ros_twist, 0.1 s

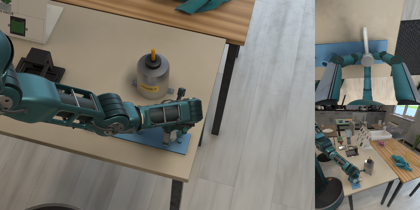R 532 -5 804, 1 0 -100, 16 -99 0, 30, tips 0 -23 152, 21 12 152, -21 12 152. Base. Camera 39 -687 2275, 29 46 -84, 85 -52 1

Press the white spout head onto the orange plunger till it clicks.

twist: {linear: {x: 0.014, y: 0.029, z: 0.202}, angular: {x: 0.00, y: 0.00, z: -0.18}}
gripper: {position: 0.015}
thumb: {thumb_x: 0.000, thumb_y: 0.000, thumb_z: 0.000}
index: {index_x: 0.000, index_y: 0.000, index_z: 0.000}
middle: {middle_x: 0.000, middle_y: 0.000, middle_z: 0.000}
cmd_vel: {linear: {x: 0.000, y: 0.000}, angular: {z: 0.00}}
